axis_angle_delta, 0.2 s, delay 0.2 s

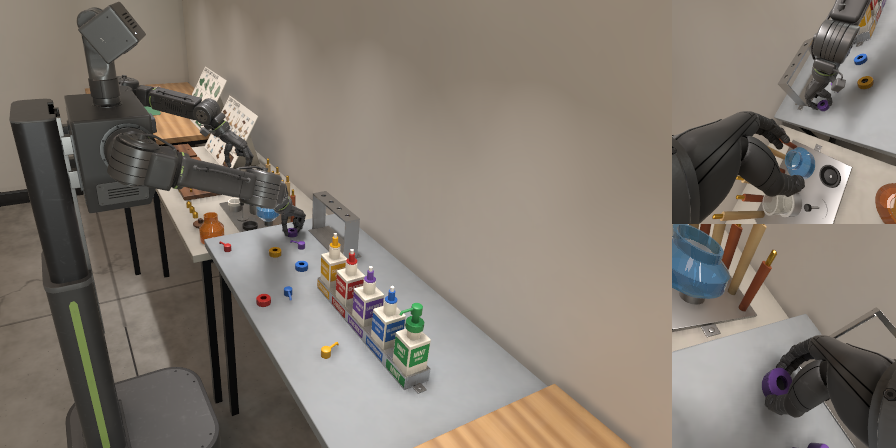R 568 74 17, 0 0 -100, 94 34 0, 32, tips 13 16 104, 20 60 105, 6 61 105, -8 34 48, -18 33 44. L 453 269 203, 0 0 -100, -87 50 0, 45, tips 12 -11 104, 20 -68 105, 5 -68 106, -8 -34 55, -18 -33 50. Base. Camera -51 -1329 829, 44 78 -45, 88 -47 4

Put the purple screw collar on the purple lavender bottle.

right position: 0.1 0.0 6.4; gripper: 1.7; thumb: 0.1 1.5 -0.3; index: -0.1 -0.7 -0.1; middle: 0.0 -0.7 -0.2; ring: -0.1 0.2 -0.2; little: 0.0 0.2 -0.1
left position: 0.0 0.0 0.0; gripper: 4.5; thumb: 0.0 0.0 0.0; index: 0.0 0.1 0.0; middle: 0.0 0.0 0.0; ring: 0.0 0.0 0.0; little: 0.0 0.0 0.0
base: 0.0 0.0 0.0
